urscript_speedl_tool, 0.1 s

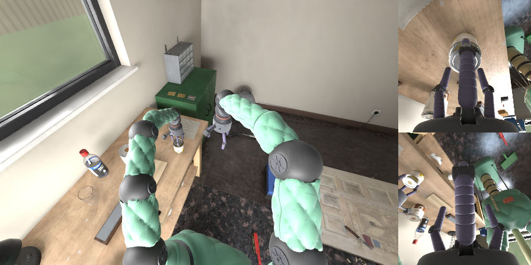R 105 604 505, 0 100 0, 94 0 -33, 102. L -146 826 680, 0 100 1, 94 0 -33, 69. Camera 924, 0 74 68, 100 0 0

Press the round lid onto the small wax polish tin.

speedl(in_tool([0.000, 0.000, 0.000, 0.00, 0.00, 0.00]), a=5) # right
rq_move(0) # right
speedl(in_tool([0.000, 0.001, 0.033, 0.00, 0.00, 0.00]), a=5) # left
rq_move(115) # left
